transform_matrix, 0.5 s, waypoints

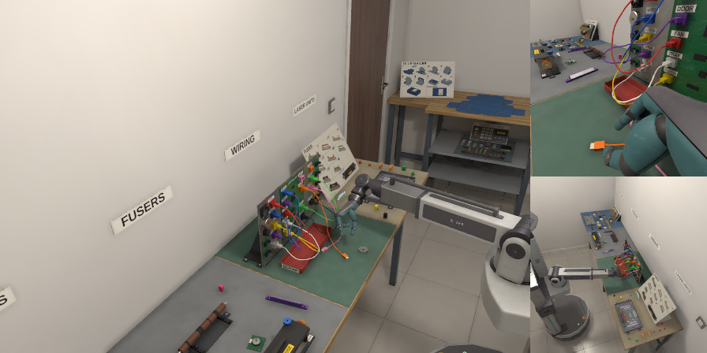R 648 -81 940, -29 57 -77, 89 45 0, 12, tips 15 26 122, 15 69 123, 6 36 87, -9 31 79, -18 32 70. Base. Camera 397 1299 1964, 35 -81 -47, -93 -37 -6
matrix: -0.348 0.892 -0.289 0.648 0.684 0.453 0.572 -0.081 0.641 0.002 -0.767 0.940; gripper: 0.012; thumb: 0.015 0.026 0.122; index: 0.015 0.069 0.123; middle: 0.006 0.036 0.087; ring: -0.009 0.031 0.079; little: -0.018 0.032 0.070
base: 0.000 0.000 0.000

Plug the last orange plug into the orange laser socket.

matrix: -0.423 0.836 -0.350 0.647 0.647 0.549 0.529 -0.056 0.634 -0.003 -0.773 0.911; index: 0.015 0.068 0.123; middle: 0.006 0.036 0.086; ring: -0.009 0.031 0.077; little: -0.017 0.033 0.070
